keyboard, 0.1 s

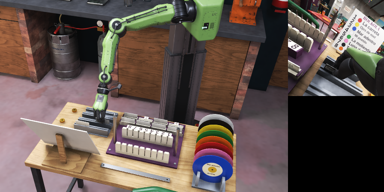R -178 1117 1250, 1 99 -13, -25 -12 -96, 0, tips 15 42 124, 24 53 126, 6 54 125, -10 40 63. Base. Camera 1956, 2 60 80, 100 -4 0

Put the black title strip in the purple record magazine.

> r6 w1 i2 q1 l2 ring 0 0 -1
